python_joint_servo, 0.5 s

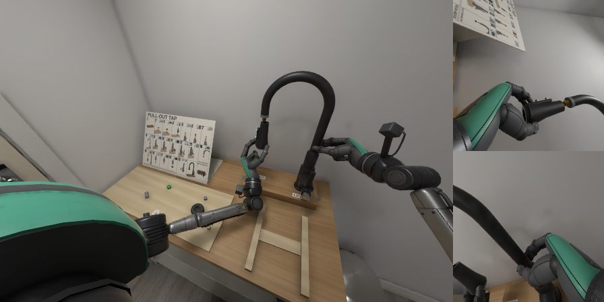R joints 43 19 -32 92 46 -43 65, 629 22 1032, 15 90 -40, 99 -16 2, 19, tips 25 31 123, 22 65 125, 8 64 124, -10 43 56, -22 42 51. L joints 27 27 -46 82 -93 -70 -128, 593 212 1008, 72 -26 65, -34 -94 0, 41, tips 14 -19 124, 23 -74 126, 6 -75 125, -10 -42 56, -22 -42 51. Torso joints 270. Base. Head 32 31. Camera 119 47 1340, 67 46 -59, 53 -84 -5
right.servo_j([0.758, 0.334, -0.562, 1.608, 0.810, -0.749, 1.135])
right.gripper.move(0.019)
right.move_thumb(0.025, 0.031, 0.123)
right.move_index(0.022, 0.065, 0.125)
right.move_middle(0.008, 0.064, 0.124)
right.move_ring(-0.010, 0.043, 0.056)
right.move_little(-0.022, 0.042, 0.051)
left.servo_j([0.476, 0.473, -0.805, 1.435, -1.631, -1.226, -2.239])
left.gripper.move(0.041)
left.move_thumb(0.014, -0.019, 0.124)
left.move_index(0.023, -0.074, 0.126)
left.move_middle(0.006, -0.075, 0.125)
left.move_ring(-0.010, -0.042, 0.056)
left.move_little(-0.022, -0.042, 0.051)
torso.move(0.270)
base.move(0.000, 0.000, 0.000)
head.move(0.566, 0.547)

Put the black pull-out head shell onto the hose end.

right.servo_j([0.763, 0.329, -0.561, 1.605, 0.806, -0.754, 1.145])
right.gripper.move(0.004)
right.move_thumb(0.029, 0.072, 0.100)
right.move_index(0.020, 0.043, 0.116)
right.move_middle(0.005, 0.043, 0.114)
right.move_little(-0.021, 0.042, 0.051)
left.servo_j([0.482, 0.463, -0.804, 1.423, -1.634, -1.232, -2.239])
left.gripper.move(0.026)
left.move_thumb(0.017, -0.047, 0.117)
left.move_index(0.022, -0.059, 0.122)
left.move_middle(0.006, -0.061, 0.121)
left.move_ring(-0.010, -0.042, 0.057)
left.move_little(-0.021, -0.042, 0.051)
